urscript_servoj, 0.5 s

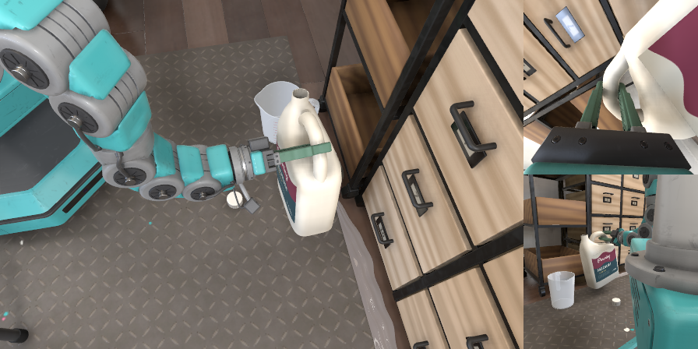R joints -3 22 -7 29 -33 -31 -51, 695 304 317, 65 76 -3, -46 37 -81, 26. Torso joints 101. Camera 815 -47 917, -27 36 -89, 82 58 -1
servoj([-0.0582, 0.3788, -0.1224, 0.5084, -0.5786, -0.5454, -0.8833])
rq_move(171)
set_torso([0.101])

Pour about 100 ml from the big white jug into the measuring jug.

servoj([-0.1591, 0.3414, -0.1580, 0.5515, -0.4098, -0.5591, -1.1248])
rq_move(253)
